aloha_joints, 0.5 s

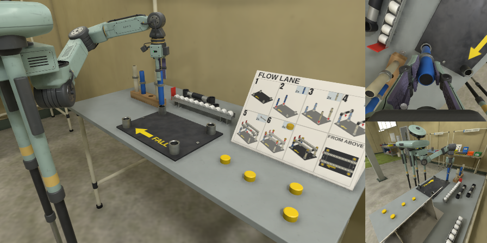R joints -50 113 75 100 -116 -100 5, 686 -48 203, 0 0 -100, -88 -48 0, 26. Torso joints 603. Base. Camera -47 -928 485, 64 64 -42, 70 -71 -2
[-0.868, 1.980, 1.301, 1.752, -2.025, -1.738, 0.087, 0.22, 0.603, 0.000, 0.000, 0.000]

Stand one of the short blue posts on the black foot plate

[-0.878, 1.951, 1.346, 1.801, -1.992, -1.685, 0.074, 0.00, 0.602, 0.000, 0.000, 0.000]
